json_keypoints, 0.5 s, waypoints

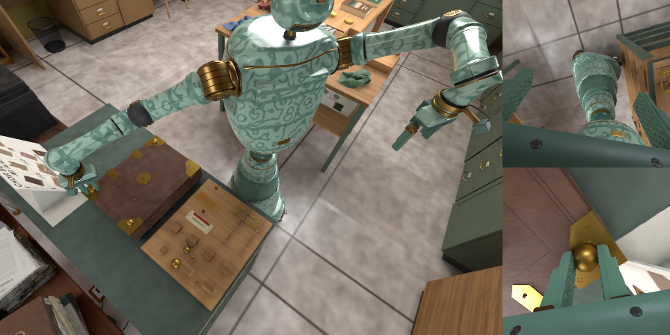R -7 -765 97, 0 0 -100, 9 -100 0, 25. L 445 194 507, 0 0 -100, 0 -100 0, 110. Base. Camera 638 -447 1008, -46 29 -84, 41 91 8
{"right": {"points": [-7.0, -765.0, 216.8, -8.8, -742.4, 96.8, -4.6, -787.2, 96.7]}, "left": {"points": [444.2, 194.2, 627.4, 444.8, 128.8, 507.6, 444.8, 258.8, 507.2]}, "base": [0.0, 0.0, 0.000]}

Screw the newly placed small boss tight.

{"right": {"points": [-7.7, -764.4, 216.4, 1.4, -759.7, 96.4, -16.3, -769.5, 96.4]}, "left": {"points": [443.8, 194.6, 627.5, 444.6, 129.0, 507.8, 444.6, 259.0, 507.1]}}
